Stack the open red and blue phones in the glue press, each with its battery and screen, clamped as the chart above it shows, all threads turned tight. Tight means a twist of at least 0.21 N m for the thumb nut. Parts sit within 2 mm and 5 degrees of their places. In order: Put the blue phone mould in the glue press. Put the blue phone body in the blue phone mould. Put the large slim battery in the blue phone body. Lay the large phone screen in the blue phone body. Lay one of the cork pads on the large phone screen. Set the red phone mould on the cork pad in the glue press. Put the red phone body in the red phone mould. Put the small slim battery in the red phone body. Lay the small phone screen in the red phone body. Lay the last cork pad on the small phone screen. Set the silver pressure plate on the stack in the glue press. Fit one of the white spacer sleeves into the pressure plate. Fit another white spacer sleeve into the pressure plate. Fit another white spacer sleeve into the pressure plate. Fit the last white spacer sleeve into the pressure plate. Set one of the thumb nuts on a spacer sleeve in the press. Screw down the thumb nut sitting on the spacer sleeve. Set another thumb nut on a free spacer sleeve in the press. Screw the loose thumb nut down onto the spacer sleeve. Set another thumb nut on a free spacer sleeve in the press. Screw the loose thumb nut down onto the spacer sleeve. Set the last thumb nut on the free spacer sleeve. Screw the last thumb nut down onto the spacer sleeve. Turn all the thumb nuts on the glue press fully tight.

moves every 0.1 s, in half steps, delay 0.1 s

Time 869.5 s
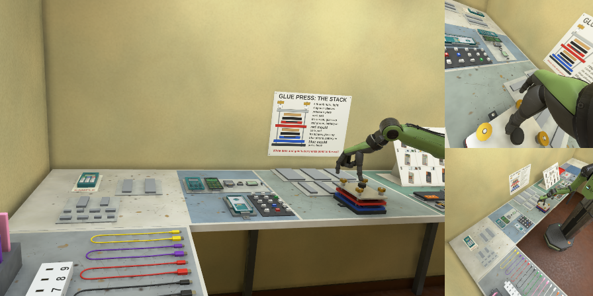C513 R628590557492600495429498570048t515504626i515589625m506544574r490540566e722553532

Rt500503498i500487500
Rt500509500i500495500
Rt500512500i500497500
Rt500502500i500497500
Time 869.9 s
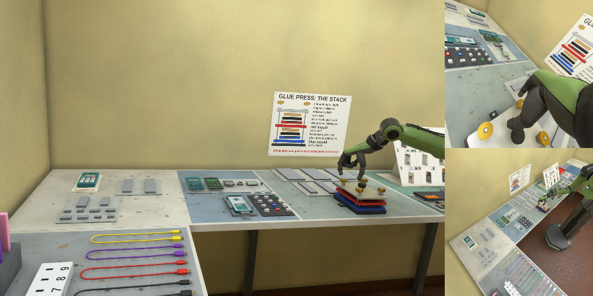C513 R628590557493600495429498570035t515511625i515578625m506544574r490540566e722553532

Rt500508499i501486498m500500498r500500498
Rt500503500i500499500m501500500r501500500
Rt500504500m500500501
R499502507500502500500i500503501m500500501r500500501
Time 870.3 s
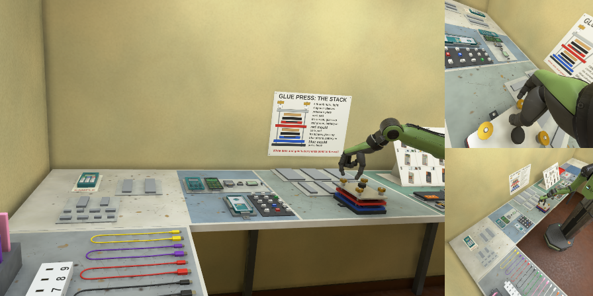C513 R628590557493600495429498570027t515517624i515574625m507543574r491540566e722553532

R494504520501504497500t501506499i501494499m500500499r499500499
R492508532505504496500t500503500i500499500m499500500r499500500
R493512534506500493500m500500501
R497514528506496493500m500500501
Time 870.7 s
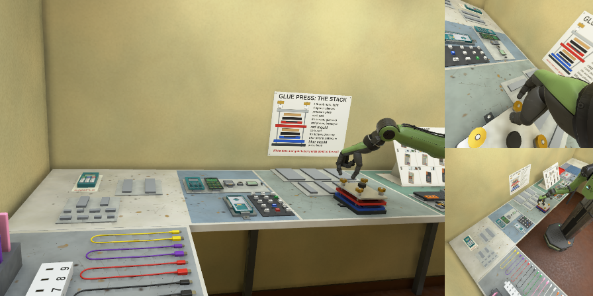C513 R627592563495600498430498572024t515520624i515573625m506543574r490540566e719553535

R500518520506492495500
R501520513506492495500t500503500i500497500
R501520506503494497500t501511498i501489498m500500498r500500499
R501518502t500505499i500496499m500500499r501500500
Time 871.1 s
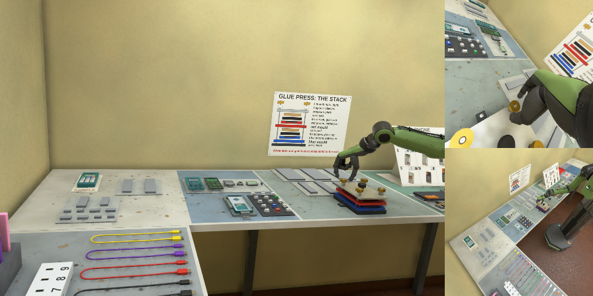C513 R627596566499600501427499568019t515523624i515570625m506543574r490540566e719553536

R500514500t501512498i501490498m500500498r500501498
R500508500t499496501i499505501m500500501r500500501
R500502500t499494501
Rt499493501i499506501
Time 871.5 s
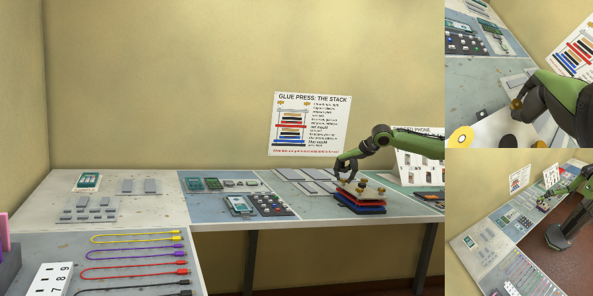C513 R627597566499600501426499568017t515524624i515569625m506543574r490540566e719553535

Rt500497501
R500500500t500504500i500498500
Rt501510499i501492499m500500498r500500498
Rt500505499i500498500m500501500r500500499
